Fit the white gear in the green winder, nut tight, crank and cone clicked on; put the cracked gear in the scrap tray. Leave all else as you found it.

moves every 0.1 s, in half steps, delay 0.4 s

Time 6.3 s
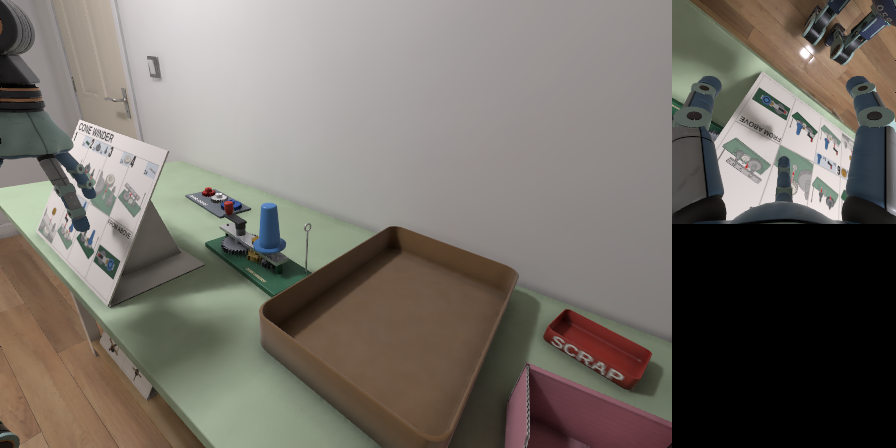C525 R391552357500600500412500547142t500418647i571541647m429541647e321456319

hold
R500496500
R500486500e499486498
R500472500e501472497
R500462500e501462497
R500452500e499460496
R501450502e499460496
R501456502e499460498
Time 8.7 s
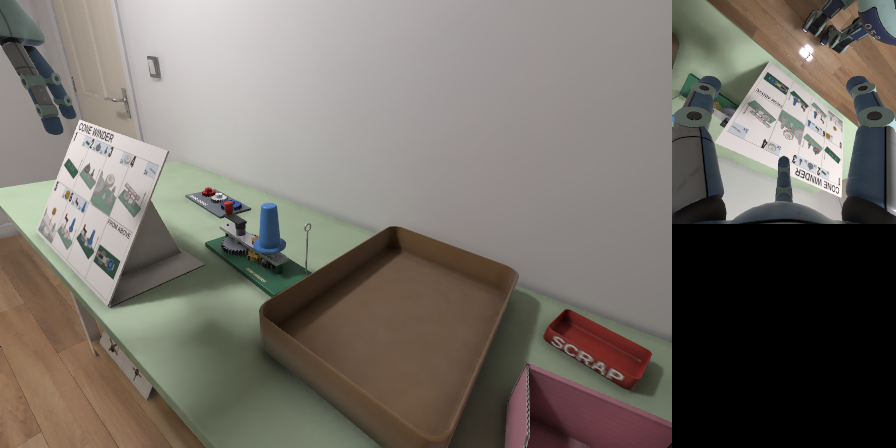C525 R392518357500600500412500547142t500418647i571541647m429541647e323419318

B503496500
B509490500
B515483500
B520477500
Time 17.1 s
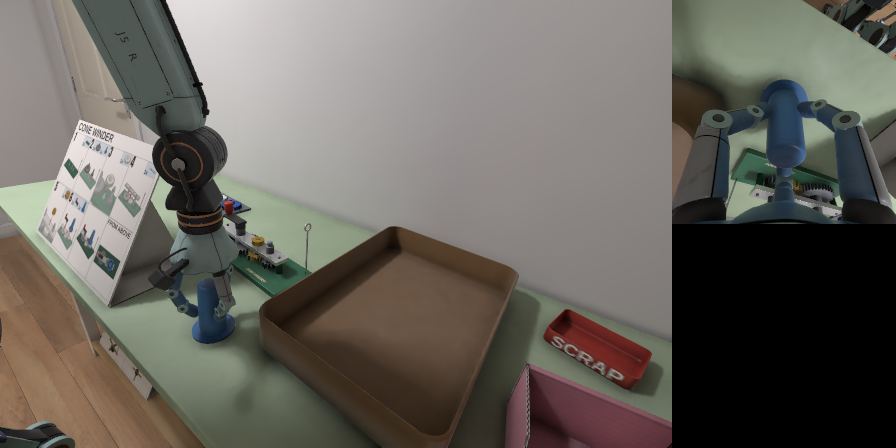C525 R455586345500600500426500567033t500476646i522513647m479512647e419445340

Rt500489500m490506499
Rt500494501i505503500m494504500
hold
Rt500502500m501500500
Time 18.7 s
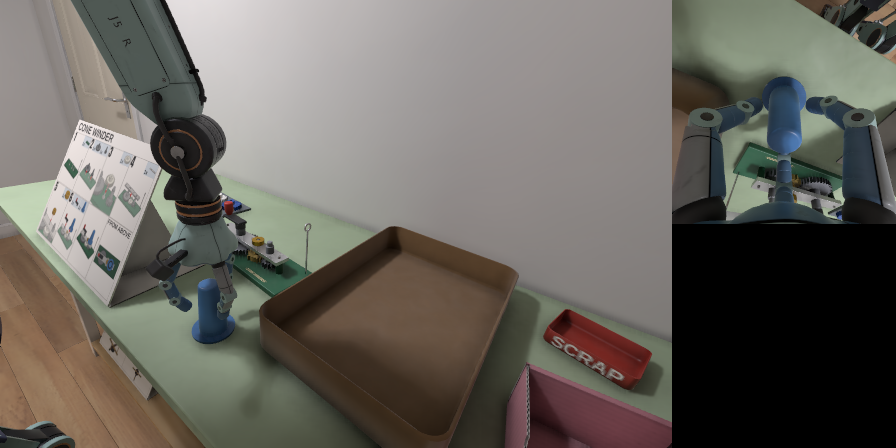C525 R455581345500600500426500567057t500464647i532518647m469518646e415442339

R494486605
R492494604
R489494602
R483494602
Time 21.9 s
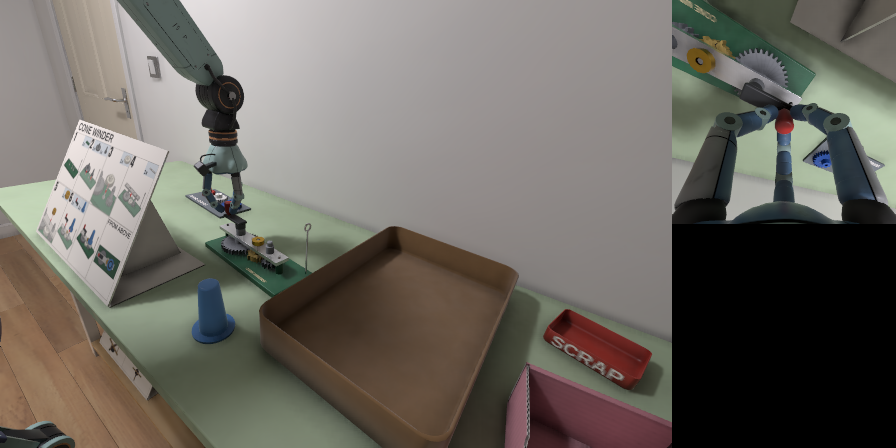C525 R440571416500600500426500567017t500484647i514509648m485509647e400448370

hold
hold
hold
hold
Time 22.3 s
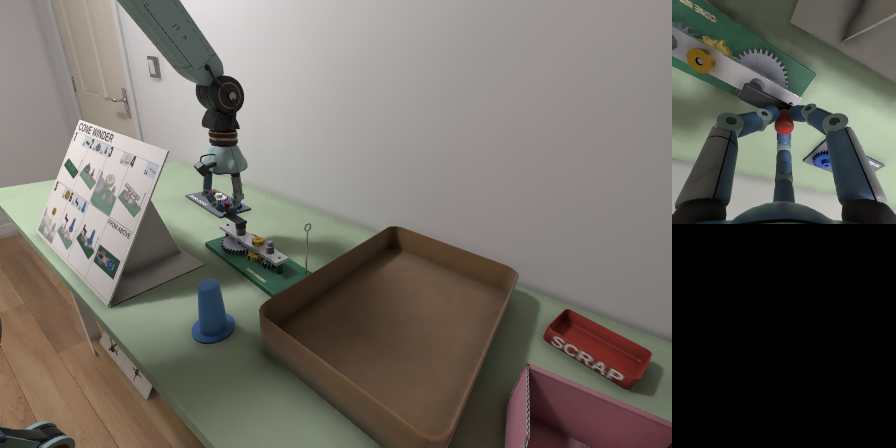C525 R440571416500600500426500567014t500486646i513507646m486508646e400448370

hold
R498498501
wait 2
R500490500
R500480500
R501472502t500525484i468482474m531482475
R502474506
R508484531496502495500
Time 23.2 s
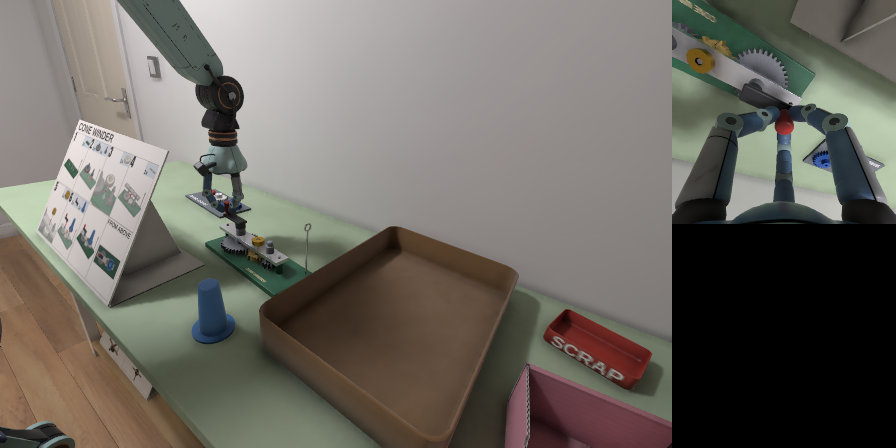C525 R440571416500600500426500567014t500486646i513507646m486508646e400448370

R517498560493502492500
R521522577491500490500
R522540579490500489500
R522548581490500489500t500526483i466481471m533481472
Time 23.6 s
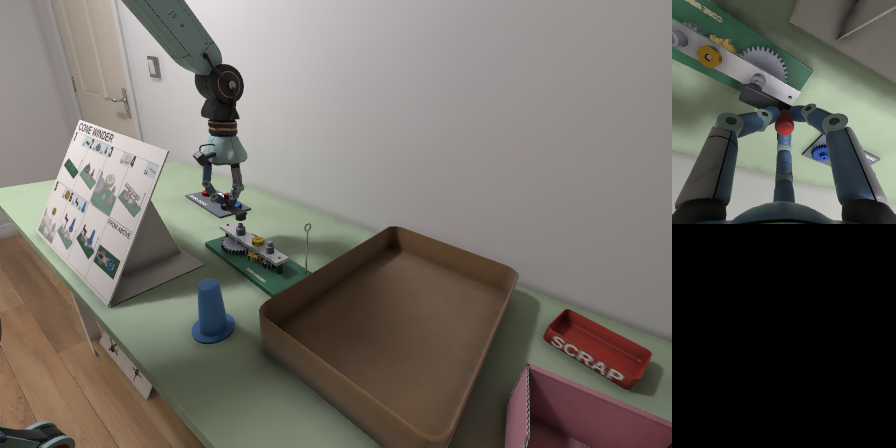C525 R441566418500600500426500567013t500486646i513507646m486508646e399445368

R523550583490500489500t500529480i463479466m536479467
R522550579492500488500t500532477i460478461m538477462
R522548573492500490500
R515542554495498491500i461478462
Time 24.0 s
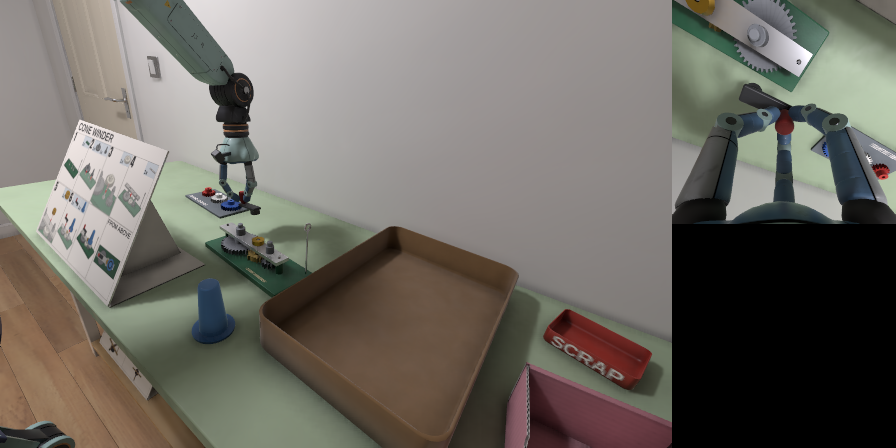C525 R445571434508599492426511567013t500486646i513507646m487508646e400456379

R509534533498498494500
R506518517499500496500
R502508508
hold
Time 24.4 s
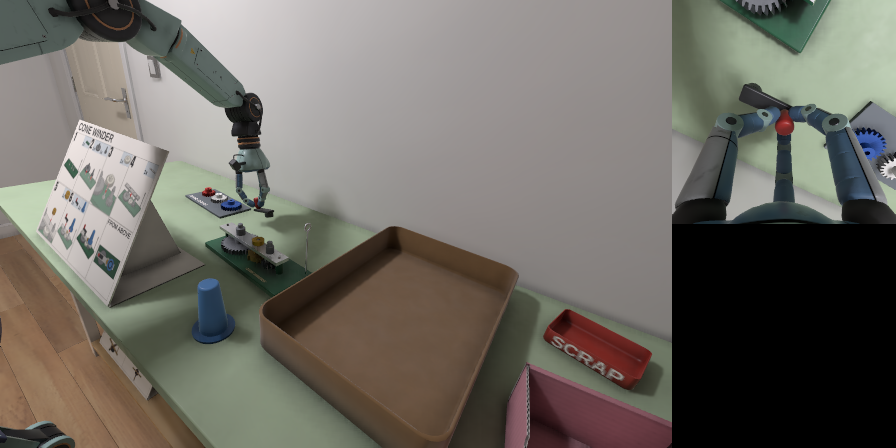C525 R450582450515598485428521566013t500487645i512508646m486508646e402478392

R500502500
R500500500502500499500
hold
hold
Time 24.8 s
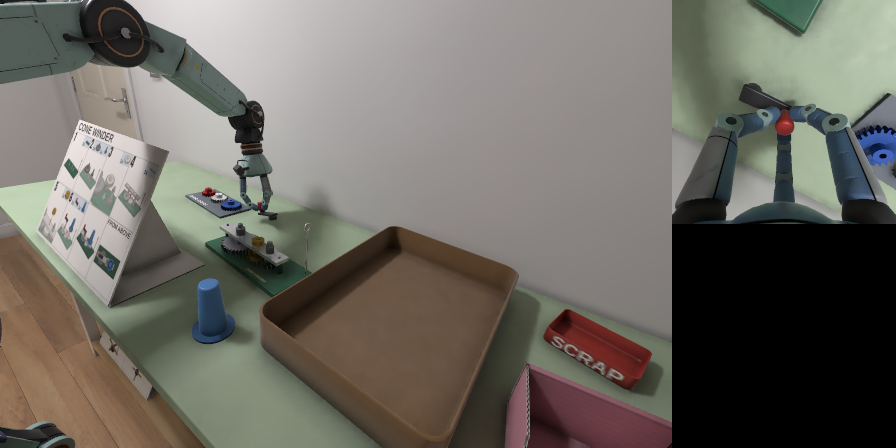C525 R451585454517597484428524565013t500487645i512507646m487508646e402487395

hold
hold
R499502498
hold
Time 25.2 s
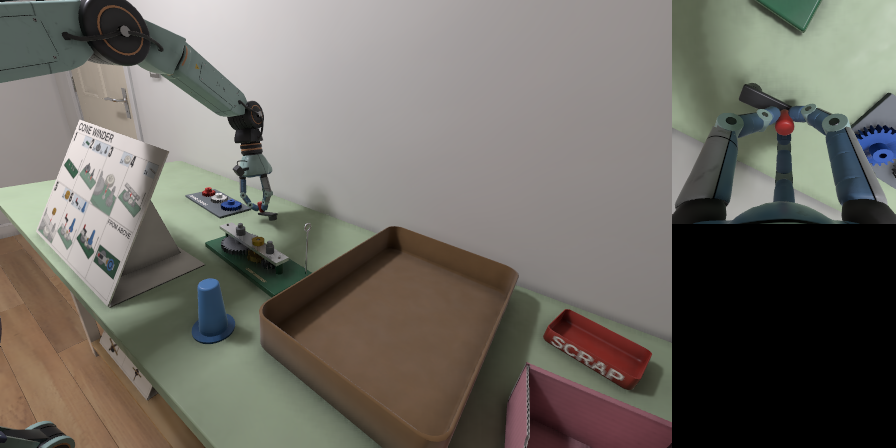C525 R451585454517597485428523565013t500487645i512507646m487508646e402487395

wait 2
R500510500501500502500
R499520498503500501500
R499526498503500501500
R501524497
hold
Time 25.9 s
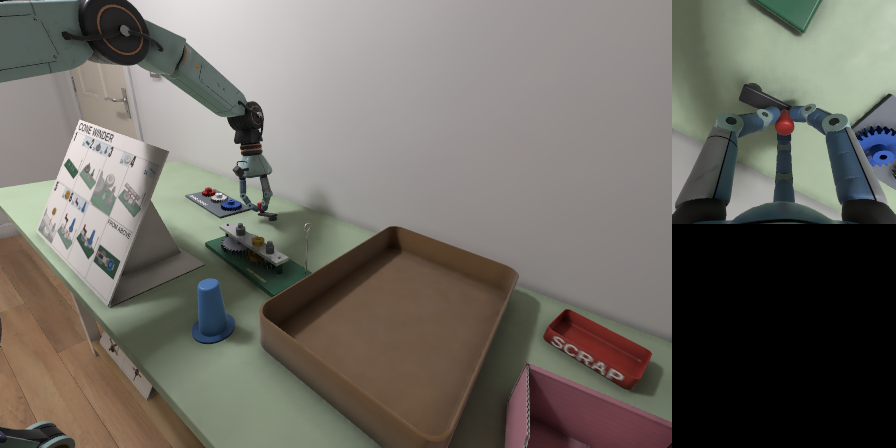C525 R451586454517597485428523565013t500487645i512507646m487508646e402487395

R500502500
R500502500
hold
Rt500524485i468483474m532481474
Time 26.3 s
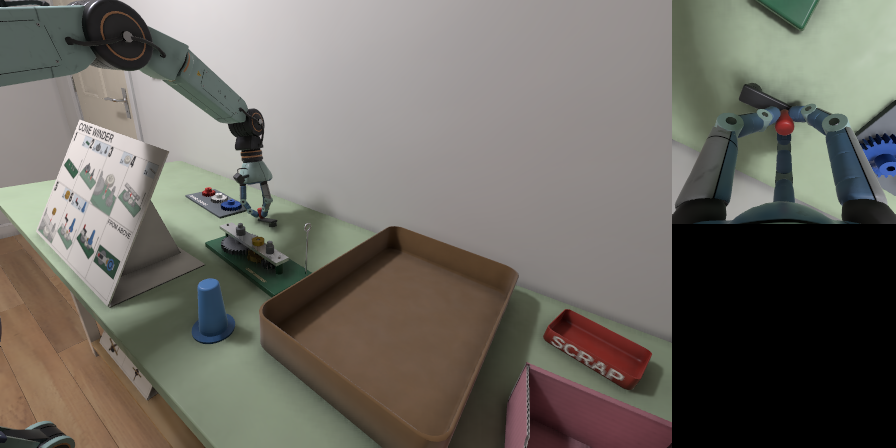C525 R451591453516598486428522566013t500487645i512507646m487508646e403489395

Rt500509496i487493494m512493494
Rt500499500i501500500m499500500
Rt500497500i502501500m498501500
Rt500495500i504502500m496502500
Rt500489500i510506500m491505500
Rt500489501i510506500m490506500
Rt500493500i507504500m494503500
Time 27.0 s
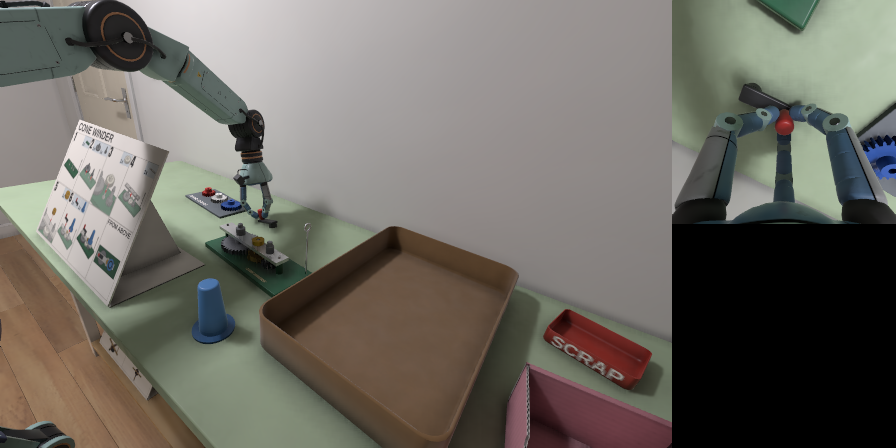C525 R451591453516598486428522566017t500485646i514508647m485509647e403489395

Rt500498500i502501500m498501500
hold
R500498500
R499486503m501500500
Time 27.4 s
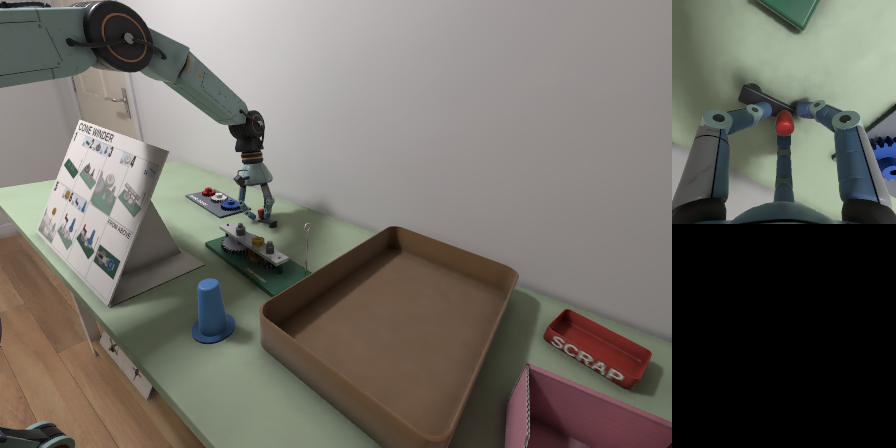C525 R451591453516598486428522566037t500474646i523513647m477513646e403489395

R495472504
R493466504
R495470504
R497482503
hold
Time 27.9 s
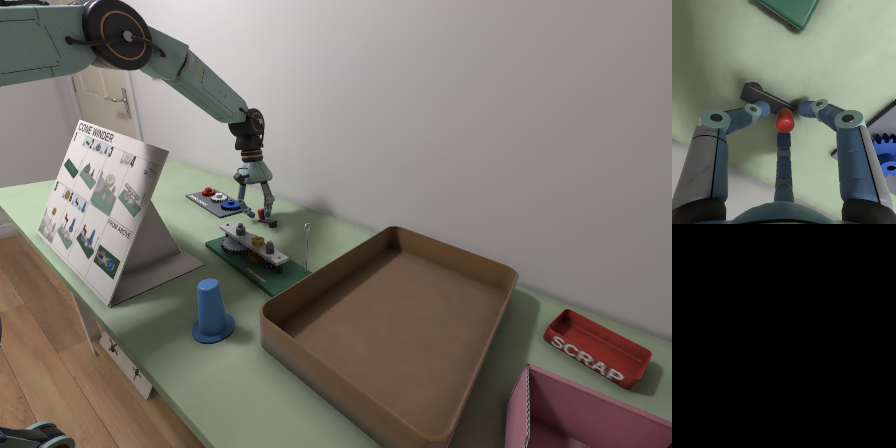C525 R451590453516598486428521566038t500473646i523514647m476514646e403488395

R500500500
hold
R501498497500502500500t500504500i496497500m504498500
R503482491500514500500
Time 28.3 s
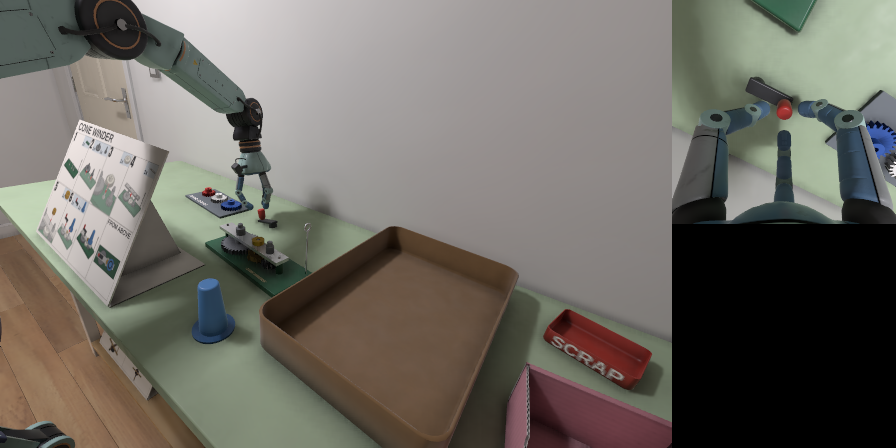C525 R450584454516598486428521566038t500473646i523514647m477514646e402485395

R505466482503534501500t500504500i496497500m504498500
R508466466505566503500t500503499i496498498m503498498
R512472448505594503500t500513495i483491492m516490492
R516480440505606503500t500504499i493497498m506496498
R514486441505608503500t500512495i485491492m515491493
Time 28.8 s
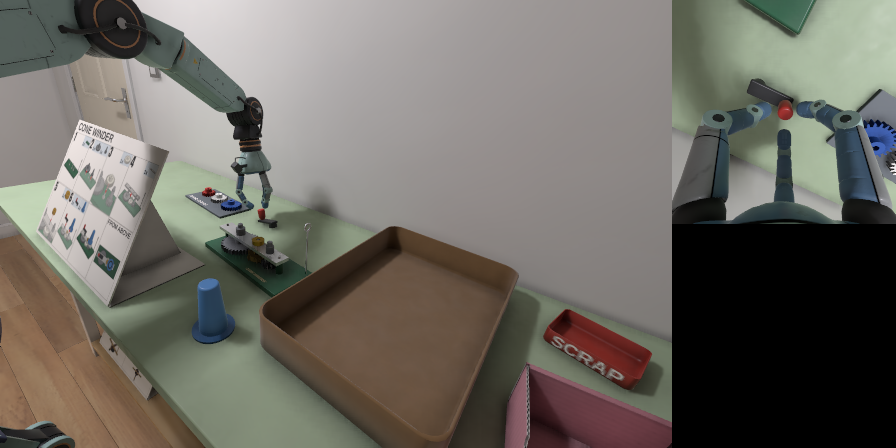C525 R450582453516598485431521569032t500476646i521512647m479513646e402484394

R512488441506608500500t500494503i509505504m492504504
R512488439506608498500m492505504
R514488439506610498500
R514488439505608496500
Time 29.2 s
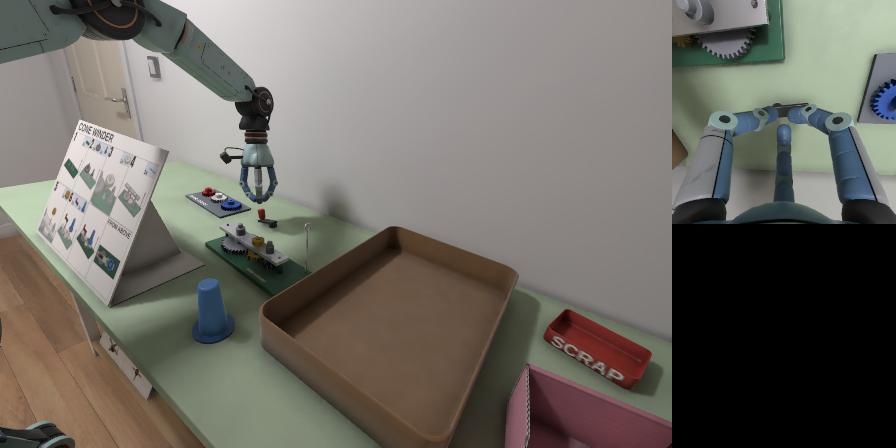C525 R452576445506598483476518596013t500484644i512507643m487507643e406477389

R513488437504608494500m498501501
R511488437503610495500
R510490440503608495500
R510490442500608494500
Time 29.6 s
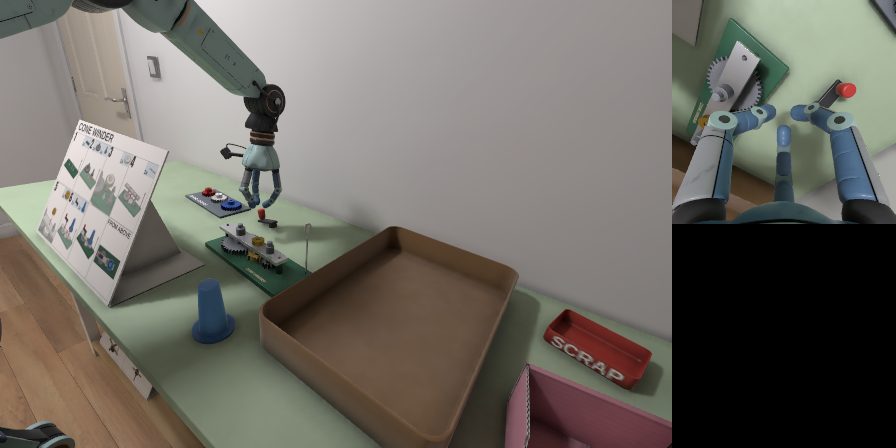C525 R455573430493599490563512577022t500480646i517509646m484509645e411467380

R512488441498608494500
R512490439496608495500
R510496440496608495500
R509502444494604496500
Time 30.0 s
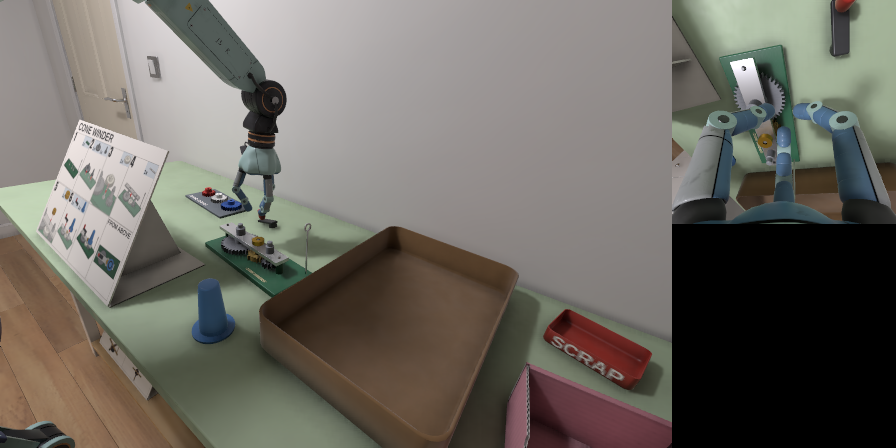C525 R458571417493600500600507504026t500479646i518510646m482510646e411457370

R509512457494580496500
R506522473497550497500
R501518485497528499500
R503506495
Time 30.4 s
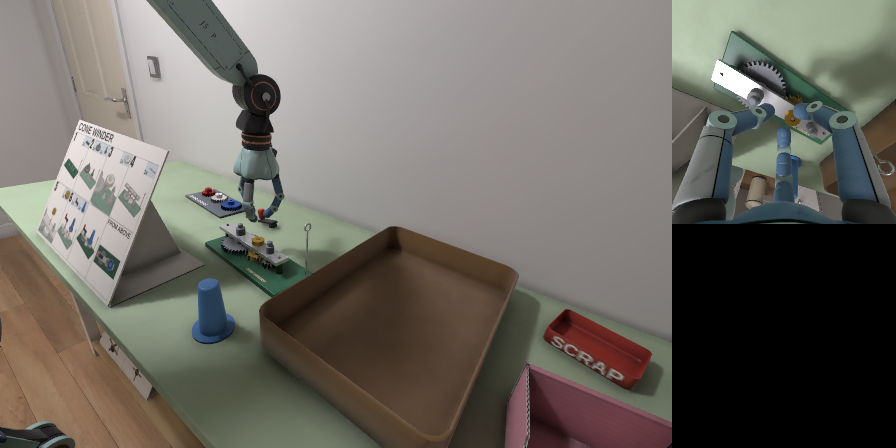C525 R460569404498600502571503429026t500479646i518510646m482510646e410450363

R500502500500502500500
hold
R500500500
hold
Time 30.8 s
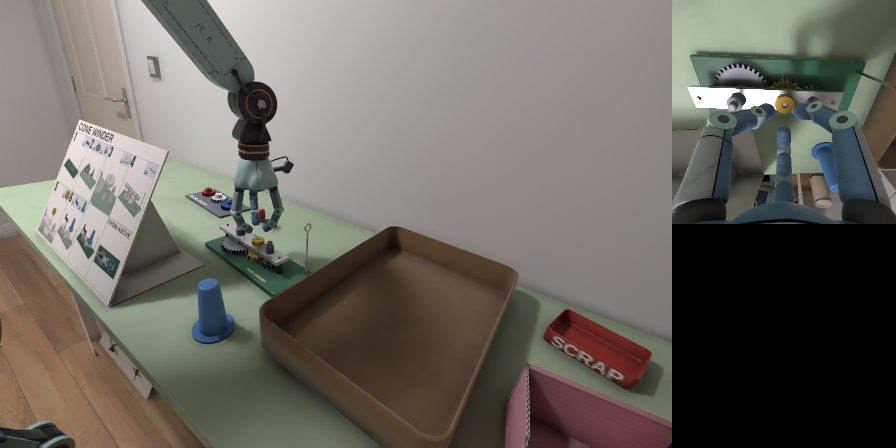C525 R462572397500600501535500406026t500479646i518511646m482510646e411449361

R500500500t500504500i497498500m504498500
R500504500
R500508500t500504500i497498500
R500510500t500504499i495498498m505497498
R501512502t500511495i486492493m514492492
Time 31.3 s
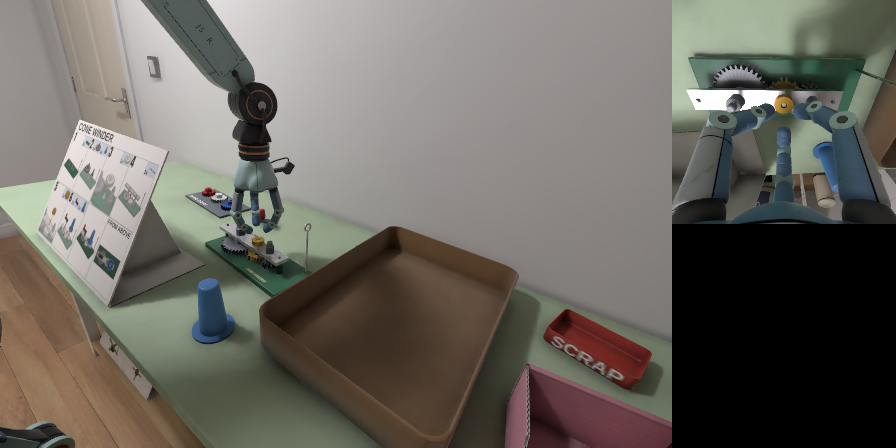C525 R462573397500600500532500405026t500479646i518510646m482510646e411449361

R501512502t500503499i496498498m505497498
R500512500t500497501i503501502m496502502
R502510499
R502510499t500496502
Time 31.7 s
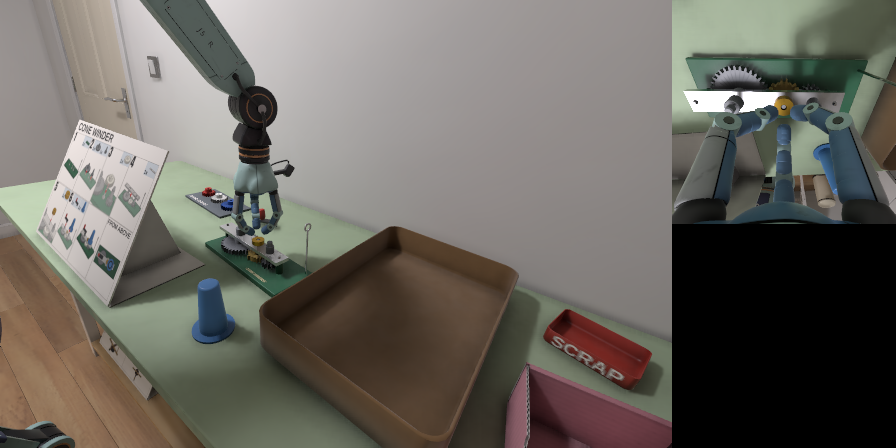C525 R462574397500600500532500405015t500485646i514508645m487508646e412450361

R500516500
R500520500500492500500
R500514500500452500500
R501508502500410500500
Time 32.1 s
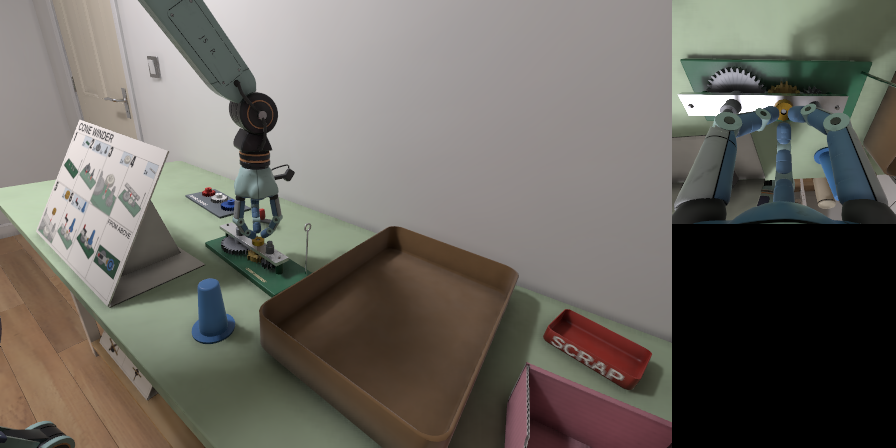C525 R462577397500600500532500405014t500484646i513507646m487507646e413452362

R501508502500390500500i501500501m500501501
R500508500500386500500
R500508500500386500500m501502501
R500508500498386501500m501502502
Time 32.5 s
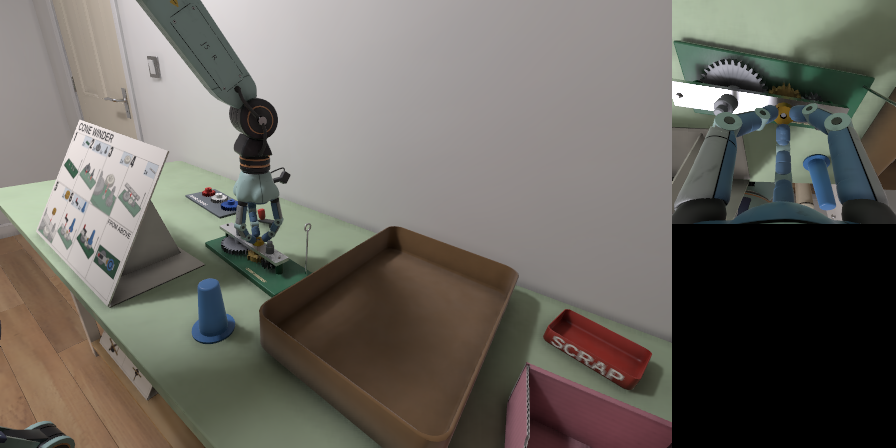C525 R462579397500600500555500417016t500484647i514508646m485507646e414453363

R500508500498384501500
R500508500501386502500i502500501m500503502
R500508500501388502500
R498510501501386502500
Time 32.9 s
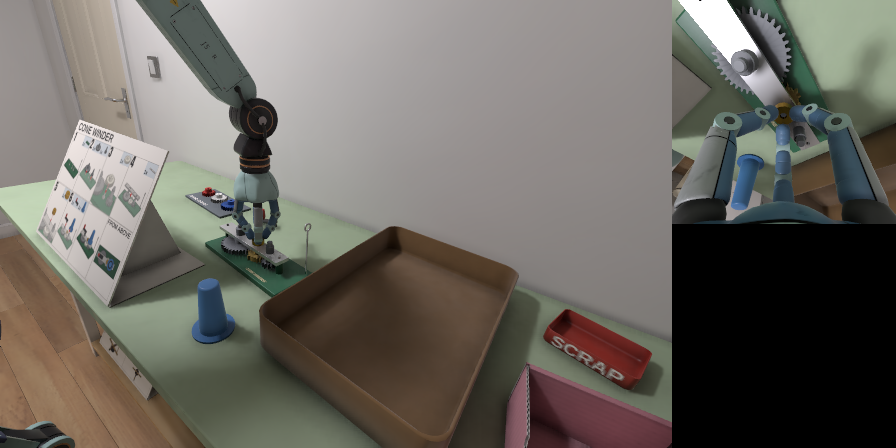C525 R462579397501600500599499487016t500484647i514508646m486507646e414453363

R498510501498386501500i501500501
R498510501498384501500m499504501
R498510501499386503500m499504502
R500510500499388503500t500499500
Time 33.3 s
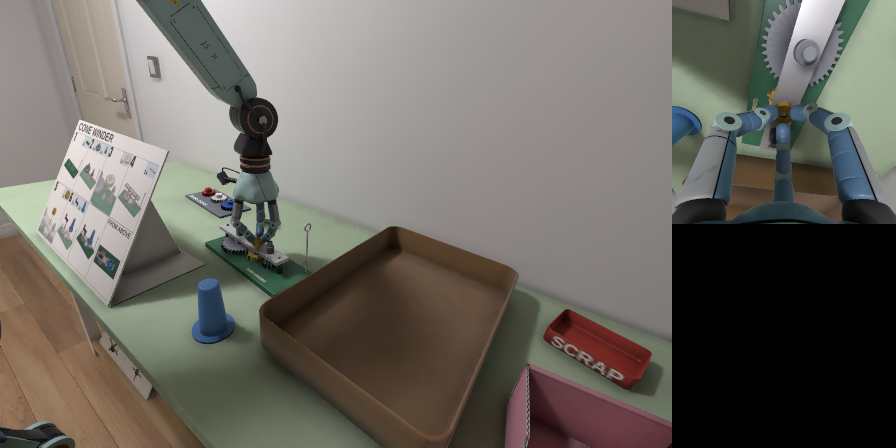C525 R462579397500600500575499566016t500484647i514508646m486507646e414453363

R499510498501386502500m499505502
R499510498500386500500i501499501
R499510498498386501500
R498510501498384501500t500501500
